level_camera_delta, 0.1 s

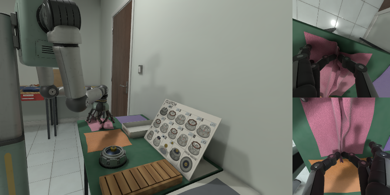R -294 404 1035, 1 100 0, 89 -1 46, 0, tips 0 -10 144, 23 77 145, 0 7 145, -23 77 145. L -378 441 1194, 2 100 0, 73 -2 68, 1, tips 0 -1 142, 23 -81 144, 0 -20 145, -23 -82 144. Base. Camera 458, 1 19 98, 100 -7 0

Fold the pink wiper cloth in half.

R500500500500500500499t500506498i500501500m500492497 L500500499500500500499t500495498i500502501m500508498r500500500 B500500500
